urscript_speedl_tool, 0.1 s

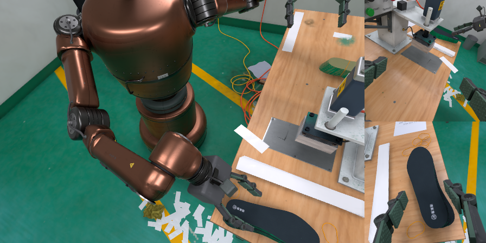R 106 565 96, 64 71 -29, -41 0 -91, 77. L 381 413 607, -14 48 -87, -99 -1 15, 138. Camera 1407, -10 83 55, 99 12 0

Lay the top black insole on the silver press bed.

speedl(in_tool([-0.005, -0.001, 0.049, 0.06, -0.01, -0.06]), a=5) # right
rq_move(113) # right
speedl(in_tool([0.000, 0.000, 0.000, 0.00, 0.00, 0.00]), a=5) # left
rq_move(0) # left
